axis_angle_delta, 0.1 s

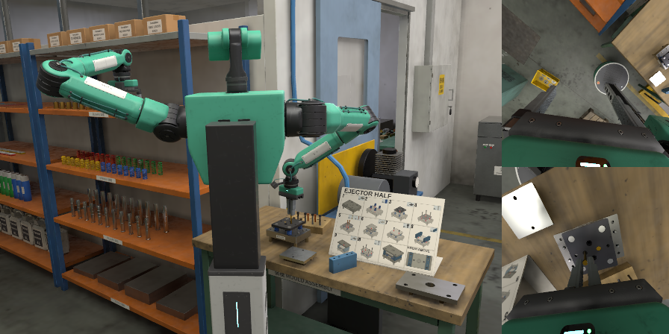R 439 -170 148, 1 1 -100, 68 74 1, 10. L 301 504 642, 0 0 -100, 0 -100 0, 110. Base. Camera -1424 -196 773, 97 11 -22, 10 -99 -4

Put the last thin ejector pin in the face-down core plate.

right position: 0.0 0.0 -0.5; rotation: 0.05 -0.94 -0.34 0.1; gripper: 0.0
left position: 0.0 0.0 0.0
base: 0.0 0.0 0.0
